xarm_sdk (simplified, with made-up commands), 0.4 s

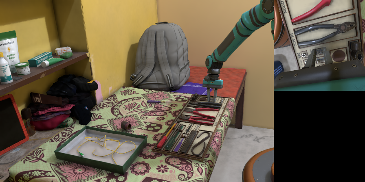R 197 -595 28, 15 19 -97, 78 -63 0, 25. Base. Camera 931 830 725, -18 -91 -36, -97 23 -8
arm.set_servo_cartesian([196.9, -594.8, 28.4, 179.9, -14.1, 51.1])
arm.set_gripper_position(192)
base.move(0.0, 0.0, 0.0)

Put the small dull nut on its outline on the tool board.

arm.set_servo_cartesian([195.8, -599.2, 51.2, 180.0, -14.2, 50.6])
